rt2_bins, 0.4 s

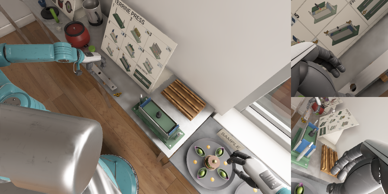R 479 -315 205, 9 26 -96, 34 90 28, 17, tips 15 31 125, 24 62 126, 6 63 125. L 414 403 58, 0 0 -100, -100 1 0, 44, tips 15 -18 124, 24 -76 125, 7 -76 125. Base. Camera 233 -136 788, 31 31 -90, 73 -68 2

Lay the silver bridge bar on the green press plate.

0 128 128 128 128 128 128 210 128 128 128 128 128 128 128 128 128 128 128 103 126 129 128 140 128 128 128 128 128 128 128 128 128 128 128 128
